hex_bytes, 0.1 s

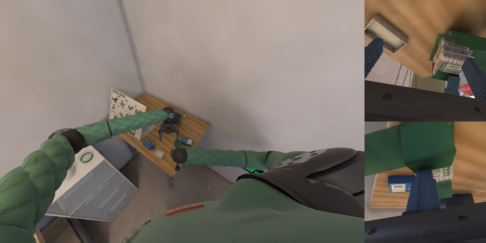R -17 778 405, -3 85 53, -100 0 -5, 0. L -96 751 490, -2 94 -35, 100 4 3, 110. Base. Camera 1698, 0 75 66, 100 0 0

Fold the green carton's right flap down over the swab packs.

800800800800800800FED8CE8168497CA9007DB000800800800
